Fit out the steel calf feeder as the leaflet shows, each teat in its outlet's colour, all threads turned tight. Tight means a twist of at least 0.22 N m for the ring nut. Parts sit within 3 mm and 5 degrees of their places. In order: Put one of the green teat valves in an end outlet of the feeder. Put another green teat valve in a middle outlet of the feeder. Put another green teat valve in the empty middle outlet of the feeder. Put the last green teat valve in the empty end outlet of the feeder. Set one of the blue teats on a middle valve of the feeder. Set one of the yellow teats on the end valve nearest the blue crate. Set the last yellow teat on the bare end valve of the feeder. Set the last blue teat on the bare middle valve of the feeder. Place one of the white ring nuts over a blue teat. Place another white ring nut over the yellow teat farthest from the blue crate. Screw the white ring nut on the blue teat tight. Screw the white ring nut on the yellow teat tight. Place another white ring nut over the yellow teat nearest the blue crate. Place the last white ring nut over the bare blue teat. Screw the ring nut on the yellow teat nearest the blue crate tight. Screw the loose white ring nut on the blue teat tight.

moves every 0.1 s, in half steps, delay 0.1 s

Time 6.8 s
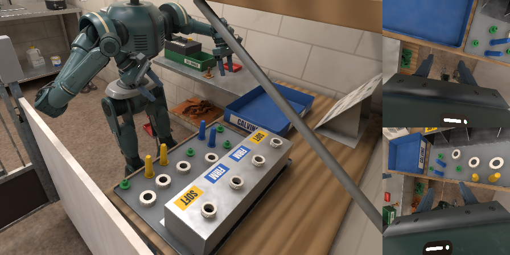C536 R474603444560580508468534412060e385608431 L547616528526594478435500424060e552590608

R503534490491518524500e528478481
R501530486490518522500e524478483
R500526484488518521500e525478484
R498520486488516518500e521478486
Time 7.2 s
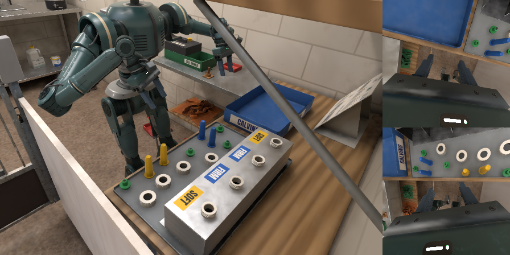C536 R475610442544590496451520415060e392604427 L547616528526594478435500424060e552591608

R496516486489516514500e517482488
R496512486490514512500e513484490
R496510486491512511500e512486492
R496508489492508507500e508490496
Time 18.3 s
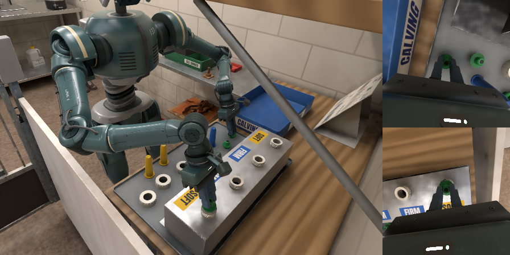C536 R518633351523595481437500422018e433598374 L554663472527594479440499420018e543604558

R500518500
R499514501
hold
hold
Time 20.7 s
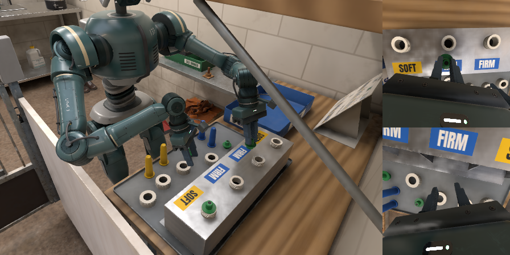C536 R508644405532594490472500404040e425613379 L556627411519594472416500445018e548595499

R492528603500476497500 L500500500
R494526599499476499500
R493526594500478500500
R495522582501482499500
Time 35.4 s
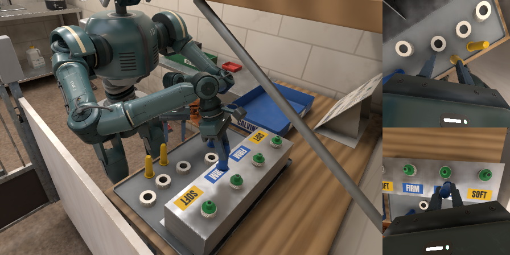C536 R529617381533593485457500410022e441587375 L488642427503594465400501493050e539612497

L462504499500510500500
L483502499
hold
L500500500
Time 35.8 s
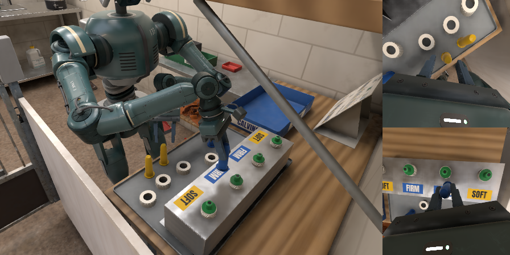C536 R530617381533593485457500410022e441587375 L481643427501594465400501499050e535614492

L500500500
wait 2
R512500495 L499510499501500501492
R525502489499502499500 L496520496
R541504483 L495534494
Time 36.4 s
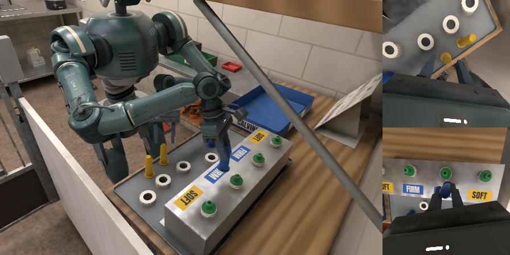C536 R531617380534593484457501410022e441587375 L480644427500594465400500499044e535614492

R551504479 L493542493499502501500
R542506481 L496544496
R523510490497500500500 L499540499
R510514496 L500532500
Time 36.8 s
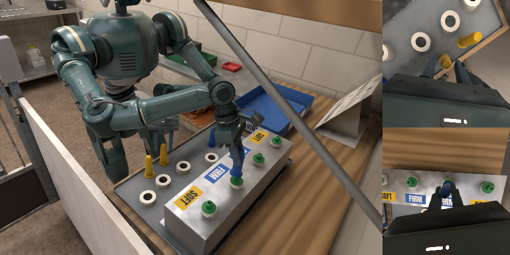C536 R540618376534593484456500410022e448585379 L479653426500594465400500500042e534617494

R504516499 L500524500500500500479
R500520500 L501514499
R500524500 L500508500
R500532500
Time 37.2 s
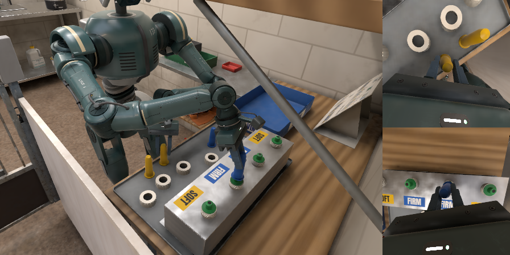C536 R541620376535592482456499410023e449586379 L479657426500594465400500500027e533619496

R500536500503500503497
R500530500
R499524501
R499518501501500501500
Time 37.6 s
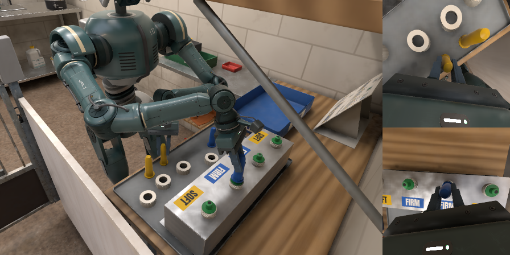C536 R541623376534592483456499410024e449588380 L479657426500593464400500500022e533619496

R500510500
hold
hold
R500504500501500501518 L500488500
L503472500503498500500
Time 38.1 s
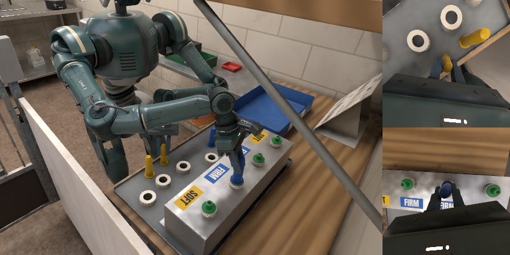C536 R541625376534592483456499410025e448588380 L479657426500593465400500500022e533619496

R500498500 L518448500500492500500
R499494501 L540430502500486500500
R499492501 L559422506500478500500
R499494501 L572422506500474500500
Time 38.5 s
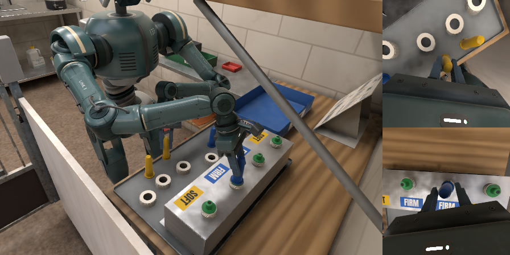C536 R541625376534593483456500410042e449588380 L483647426501594465400499495022e535615495

R488490505 L586432507500474500500e545446521
R474486513 L596444509500474500500e549442531
R449488524500496500500 L604458509500474500500e541460544
R428494534500492500508 L608472511500476500500
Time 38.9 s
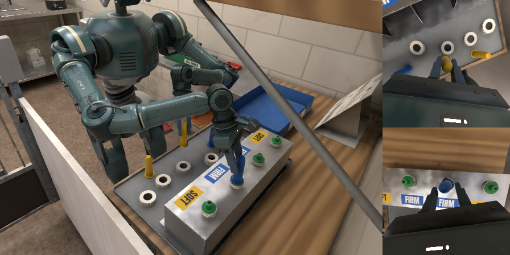C536 R538622377534593483456500410042e446588378 L501632427508594466403499475022e544605499

R414510539500484503500 L611476511500476500500
R408526541501478504500 L611478511500476500500
R407534542501474504500 L610480510500476500500
R404534542501474504500 L613478510501476499500
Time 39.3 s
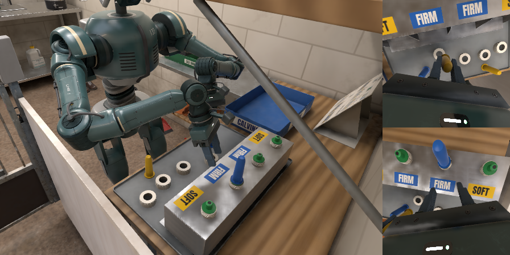C536 R521624385534593487466499406050e432592372 L525627430513594468409499458022e550600510

R405534541501474504500 L608478511501478499500
R407534542501474504500 L610478512499478499500
R405536544501474504500 L613478513499476499500
R407534542501474504500 L608476511500476500500
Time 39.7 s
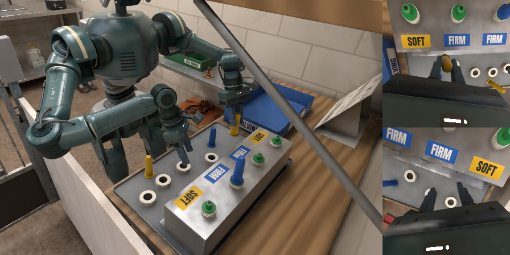C536 R501631394534594493485499401050e415596368 L549622432519594471418499443022e553595517

R404534542501474504500 L601480509500478500500
R408532541503474503500 L589482510499482499500
R414532539503476503500 L566486508500486497500
R424528535500480503500 L541490504501492499500
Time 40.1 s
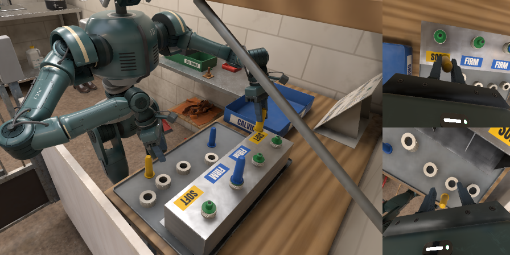C536 R481638403533594500504499400050e397597368 L571618434523594474428499431022e555591519

R445518525500486503500 L517496501500496500500
R467510514501490501500 L506500500
R484506506
hold
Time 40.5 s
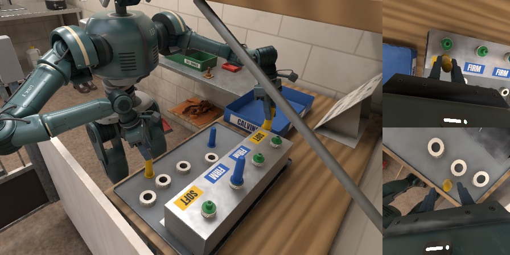C536 R468643409531595504516499401050e385595370 L576617434524594475431499428022e555589518

hold
hold
hold
R503510500499500501492 L508500491
R504520499 L518502481
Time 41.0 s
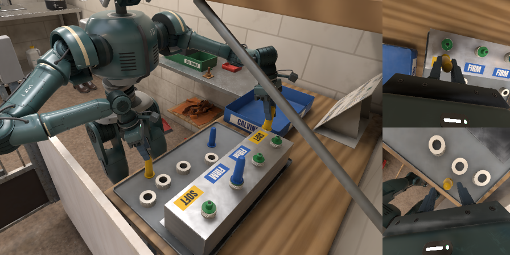C536 R468643409531595505516500401050e385595370 L577617434525594475431499428022e555589518

R507534499501500501500 L533504468501500499500
R507542499 L538504461
R504544499 L530506468
R500538500 L519508483499500499500
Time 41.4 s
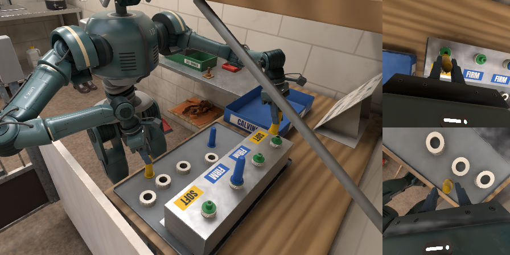C536 R469650409530595505516500401042e386598371 L583618428525594476431500428022e555588511

R501530501 L510512494
R501524501500500500479 L503516497
R500514500 L499520499
R500508500 L500522500
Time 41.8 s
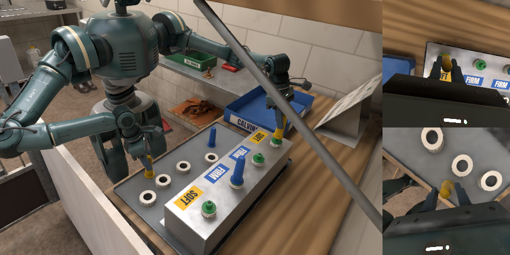C536 R469657409530595505516500401039e386601372 L585620426525594476431500428022e554588509

L499528501
R501502499500500500494 L500536500
L501526499501500501496
hold
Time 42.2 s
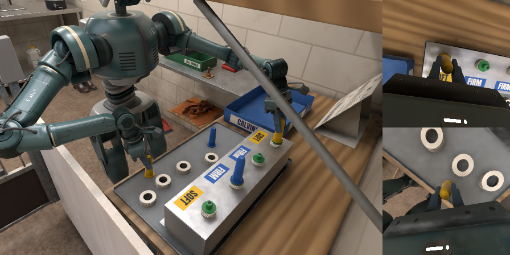C536 R469657409530595505517500401023e385601372 L585624426526593476431500428024e554590510

hold
R500502500499500501490
hold
hold
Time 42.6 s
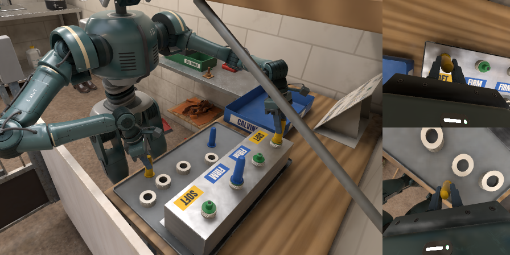C536 R469657409530595505517500401019e386601372 L585624426526593475431500428025e554590510

R500502497500500500504
L499506501501500501504
hold
L500500500500500500500
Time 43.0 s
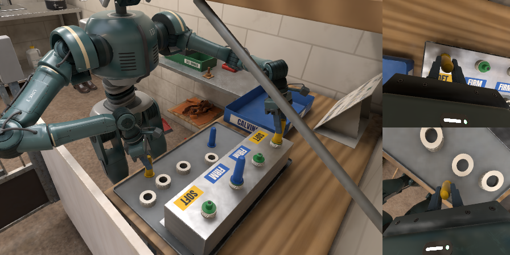C536 R469658409530595505517500401022e386601372 L585624426526593475431500428025e554590510

hold
hold
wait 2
R500500500500500500497 L500502500
R500500500500500500508 L500504500
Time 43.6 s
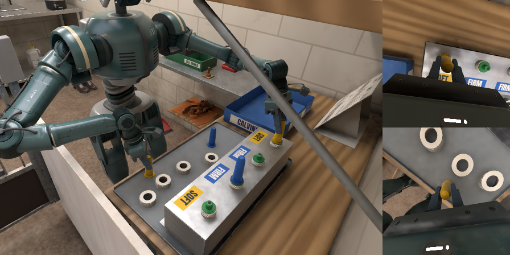C536 R469658409530595505517500401022e386601372 L585624426526593475431500428025e554590510

R499500501501500499500 L500506500
L500508500501500501500
R500500500500500500490
hold
R503500500500500500510
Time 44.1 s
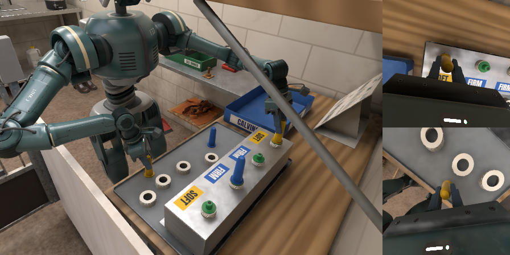C536 R469658409530595505517500401021e385601372 L585624426526593475431500428025e554590510

hold
hold
R500500500500500500491
hold
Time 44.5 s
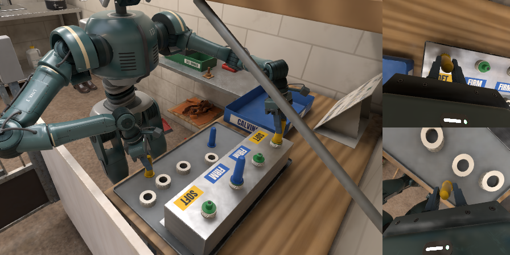C536 R469657409530595505517500401031e385601372 L586624426526593475431500428025e554590510

L500500500500500500500
hold
hold
hold
